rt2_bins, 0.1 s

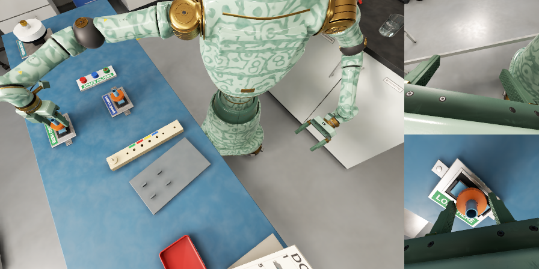R 308 -767 894, 0 2 -100, 4 100 2, 59. L 313 288 667, 39 -75 -53, -91 -25 -32, 110. Base. Camera 713 -192 1570, -44 -1 -90, 2 100 -3

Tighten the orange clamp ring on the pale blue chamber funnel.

0 128 128 128 129 127 169 117 128 128 128 128 128 128 0 128 128 128
